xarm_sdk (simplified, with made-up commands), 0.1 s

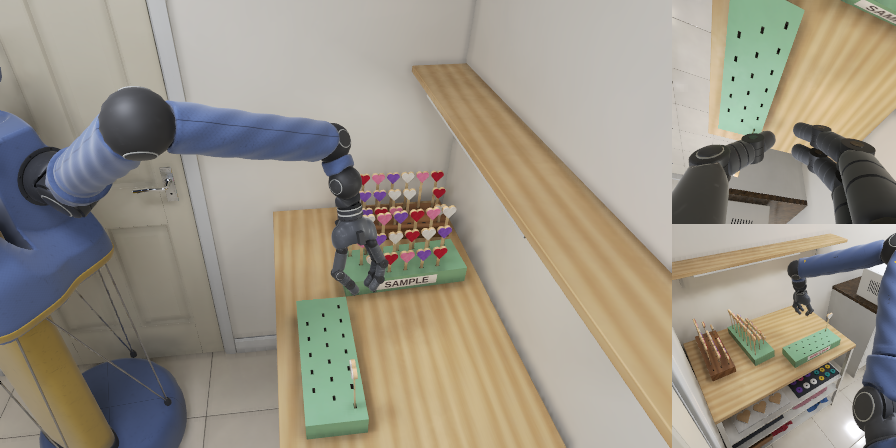R 249 -986 278, -19 -29 -94, 79 -61 3, 21, tips 0 -23 176, 15 21 178, -15 21 178. Base. Camera -530 -1324 1119, 70 37 -61, 47 -88 0
arm.set_servo_cartesian([248.9, -985.9, 277.5, 178.2, 20.2, 51.5])
arm.set_gripper_position(118)
arm.move_thumb(0.0, -22.6, 176.2)
arm.move_index(15.2, 21.0, 177.7)
arm.move_middle(-15.2, 21.1, 177.6)
base.move(0.0, 0.0, 0.0)

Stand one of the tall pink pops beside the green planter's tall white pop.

arm.set_servo_cartesian([299.4, -968.1, 280.6, 178.1, 19.9, 58.1])
arm.set_gripper_position(119)
arm.move_thumb(0.0, -22.7, 176.2)
arm.move_index(15.2, 20.3, 177.6)
arm.move_middle(-15.2, 20.3, 177.6)
base.move(0.1, 0.1, 0.0)
